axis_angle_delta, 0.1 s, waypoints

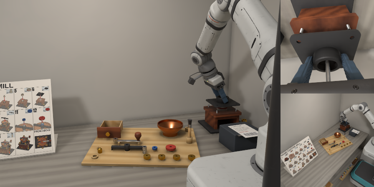R 677 -191 139, -2 -47 -88, 100 -6 1, 56. Base. Camera -391 449 488, 94 -23 -26, -25 -97 -3

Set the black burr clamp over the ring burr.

position: 0.0 0.0 -0.3; gripper: 4.8
base: 0.0 0.0 0.0
